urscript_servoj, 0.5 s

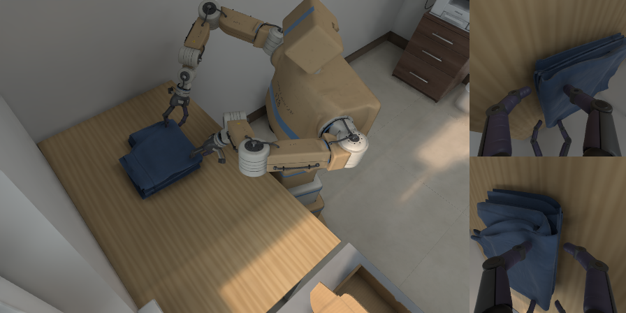R joints 107 45 -124 105 -40 -8 -51, 486 -258 69, 39 24 -89, -86 -26 -44, 52, tips 0 -34 146, 0 34 147. L joints 92 -6 -104 94 -62 -35 17, 426 -62 69, 51 -30 -80, 86 26 45, 53, tips 0 34 146, 0 -36 147. Torso joints 451. Base. Camera 592 740 1157, -23 -55 -80, -95 32 4
servoj([1.8722, 0.7844, -2.1684, 1.8349, -0.7039, -0.1313, -0.8975]) # right
rq_move(150) # right
set_thumb([0.000, -0.034, 0.146]) # right
set_index([0.000, 0.034, 0.147]) # right
servoj([1.6043, -0.1093, -1.8163, 1.6481, -1.0743, -0.6173, 0.2904]) # left
rq_move(148) # left
set_thumb([0.000, 0.034, 0.146]) # left
set_index([0.000, -0.036, 0.147]) # left
set_torso([0.451])
set_base([0.000, 0.000, 0.0000])

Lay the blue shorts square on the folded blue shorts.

servoj([1.9352, 0.7778, -2.1497, 1.8481, -0.7860, -0.0693, -0.8548]) # right
rq_move(129) # right
set_thumb([0.000, -0.039, 0.146]) # right
set_index([0.000, 0.039, 0.147]) # right
servoj([1.6456, -0.0959, -1.7570, 1.6748, -1.1297, -0.5534, 0.3259]) # left
rq_move(131) # left
set_thumb([0.000, 0.039, 0.146]) # left
set_index([0.000, -0.039, 0.147]) # left
set_base([0.000, 0.000, -0.0002])
